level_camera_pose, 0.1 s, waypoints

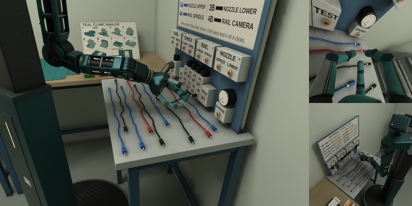R 118 348 710, 82 43 -38, -32 -22 -92, 27, tips 0 -22 152, 19 11 153, -19 11 152. Base. Camera 444, 1 46 89, 100 -2 0
R530587427582543462468478408027t500500500i500500500m500500500 B500500500

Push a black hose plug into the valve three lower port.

R532590417567551446451476416027t500501499m500501500
